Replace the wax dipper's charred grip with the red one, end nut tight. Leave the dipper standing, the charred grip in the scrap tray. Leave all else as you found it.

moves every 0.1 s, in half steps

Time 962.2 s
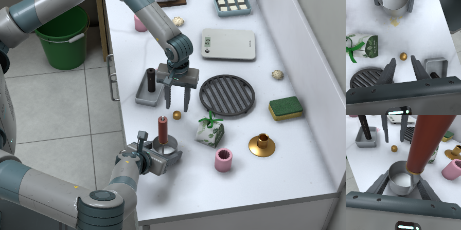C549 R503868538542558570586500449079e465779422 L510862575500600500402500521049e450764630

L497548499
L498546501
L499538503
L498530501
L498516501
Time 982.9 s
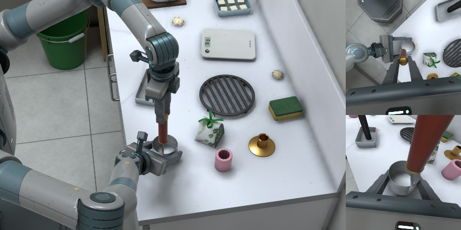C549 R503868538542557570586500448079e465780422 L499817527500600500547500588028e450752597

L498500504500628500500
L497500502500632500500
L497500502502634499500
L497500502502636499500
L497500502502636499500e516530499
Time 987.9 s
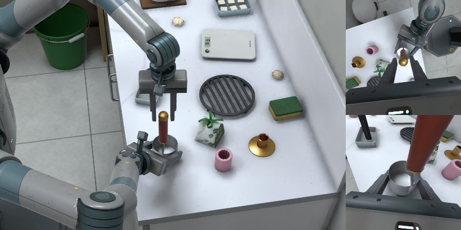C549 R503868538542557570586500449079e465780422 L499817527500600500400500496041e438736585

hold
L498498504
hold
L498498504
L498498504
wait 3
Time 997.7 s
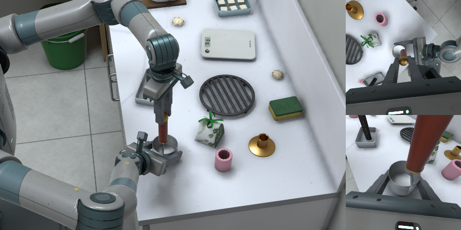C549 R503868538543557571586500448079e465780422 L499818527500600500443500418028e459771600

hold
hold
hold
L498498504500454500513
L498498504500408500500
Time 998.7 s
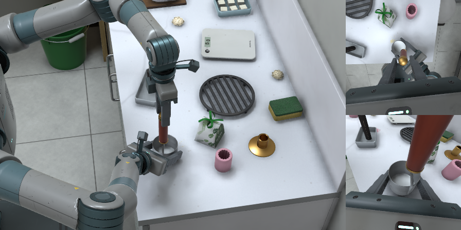C549 R503868538542557570586500449079e465780422 L499818527500600501538501408041e457767599

L497496502499364498500
L497498502499364498500
L498498501499364498500
L498498501500364500500
L498498501500364500500e486472490
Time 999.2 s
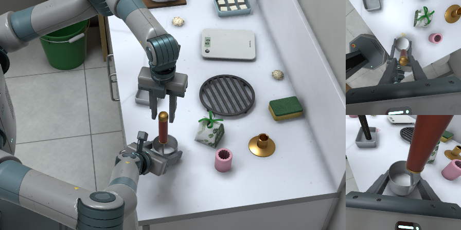C549 R503868538542557570586500449079e465780422 L499818527500600500599500486041e455761599

L497498502500364500500
L497498502499364498500
L497498502499364498500
L499498503499364498500
L498498501500366500500
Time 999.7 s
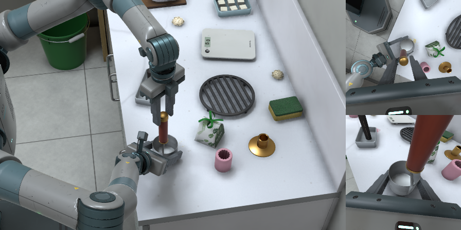C549 R503868538542557570586500449079e465780422 L499818527500600500562500579041e451754598

L498496501500366500500e481468481
L498498501500364500500
L497496502499364498500
L497498502500364500500
L497498502500364500500
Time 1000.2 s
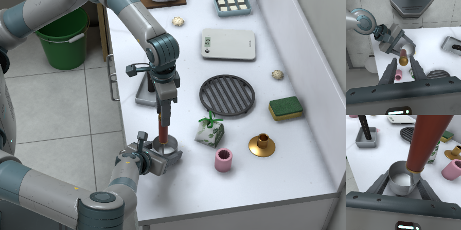C549 R503868538542557570586500449079e465780422 L499818527500600500463500593041e446746595

L498498501500364500500
L497498502500364500500e472466468
L497498502500364500500
L497496502502372499500
L499496503502412499500
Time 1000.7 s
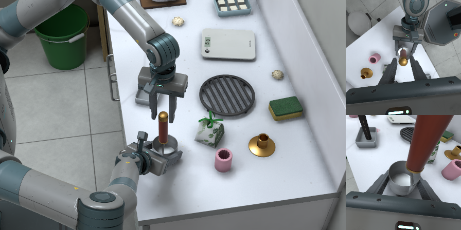C549 R503868538542557570586500449079e465780422 L499818527500600500401500516041e440738588

L499498503500456500500
L498498504500486500500
L497498502
hold
L497498502500508500460
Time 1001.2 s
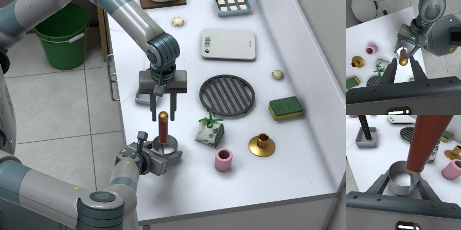C549 R503868538542557570586500449079e465780422 L499818527500600501400500496041e439737586

L497498502500542500500
L497498502498582501500
L497498502498610501500
L497498502498620501500
L497500502498622501500
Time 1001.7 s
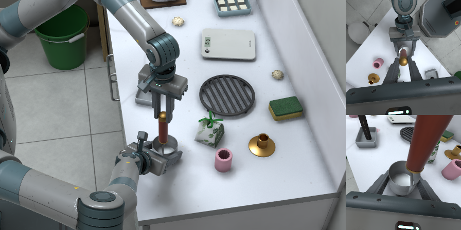C549 R503868538542557570586500448079e465780422 L499818527500600500415500552027e443741591

L497500502498622501500
L497500502500624500500
L498500501500626500500
L498500501500628500500e524536511
L497500502500620500500
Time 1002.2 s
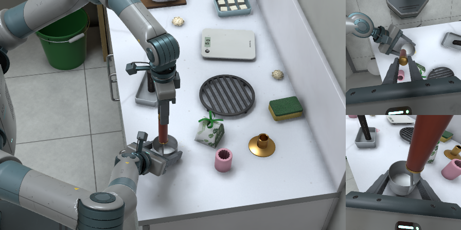C549 R503868538543557570585500448079e465780422 L499818527500600500491500600028e448749596

L497498502500584500500
L497498502500544500500
hold
hold
hold
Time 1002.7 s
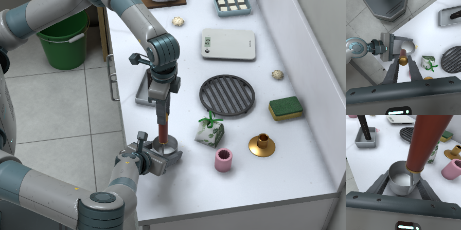C549 R503868538543557570585500448079e465780422 L499818527500600500527500596028e450751597

L497500502500548500500
L497500502500586500500
L497498502500580500500
hold
L497498502500518500500
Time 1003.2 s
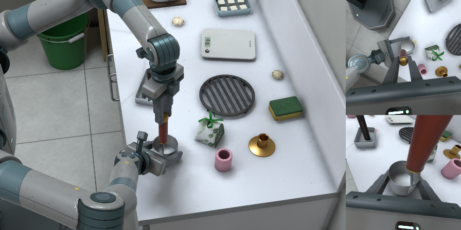C549 R503868538544557570585500447079e465780422 L499818527499600500562500579028e451754598

hold
hold
L498498501500540500500
L497498502500572500500
L497498502500566500500
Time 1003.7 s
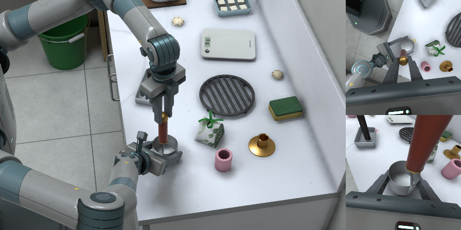C549 R503868538543557570585500447079e465780422 L499818527500600500576500565028e452756598

hold
L497500502500512500500
hold
hold
R498498501498500501528 L498500501500500500533
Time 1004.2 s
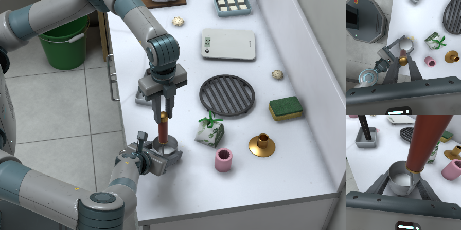C549 R503868538543557570586500448079e465780422 L499818527499600501586500552027e453757598

hold
hold
hold
R496498500 L497494502
R492490491 L497484502
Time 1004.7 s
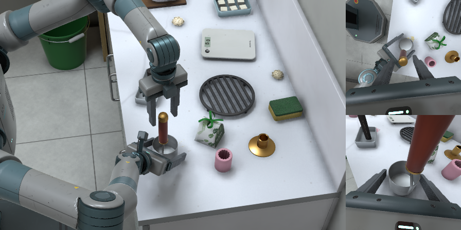C549 R503868538542557570586500448107e465779422 L499818527499600501586500552060e453757598

R484480479 L497468502
R474464462 L497446502
R464454447 L497428502
R460446438 L497416502
R459446436 L497414502e479468471
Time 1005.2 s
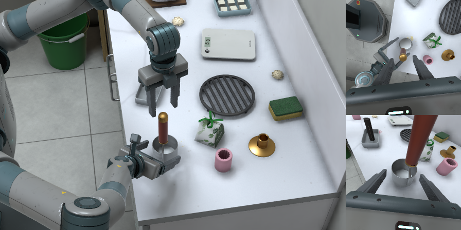C549 R497860529542557570586500448107e456773413 L499806527499600500586500552060e450753596

R463452445 L497428502e482472471
R471464459 L498444501
R483478477 L498468501
hold
hold
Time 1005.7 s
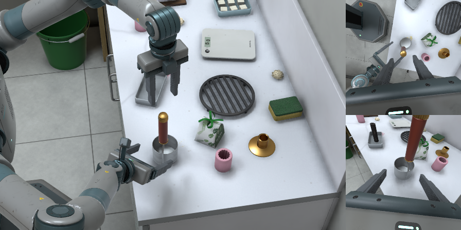C549 R492853520542557570586500448107e445767405 L499795527499600501586500552060e447748591

hold
L497498502
hold
hold
hold
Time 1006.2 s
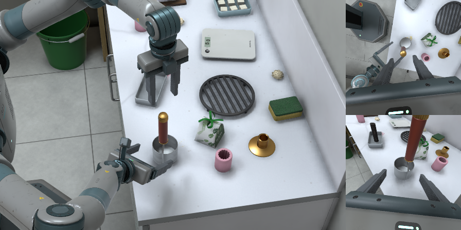C549 R492853520542558570586500448107e445767405 L499795527499600501586500552060e447748591

hold
hold
hold
hold
L497498502
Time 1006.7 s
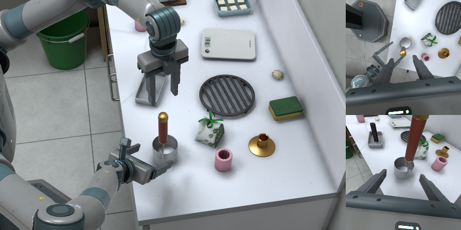C549 R492853520542558570586500448107e445767405 L499795527499600501586500552060e447748591

done
